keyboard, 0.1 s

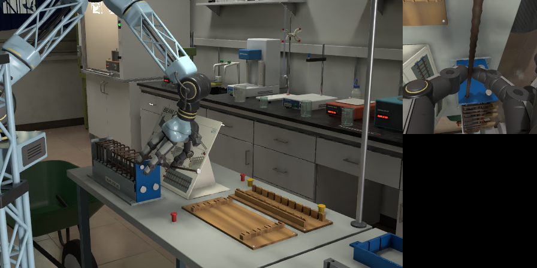R -102 467 1577, -29 93 21, -83 -14 -54, 1, tips 0 -13 175, 30 100 175, 0 11 177, -30 100 175. Base. Camera 621, 0 23 97, 100 0 0

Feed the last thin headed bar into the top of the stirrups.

> a9 f1 w13 k1 l1 x1
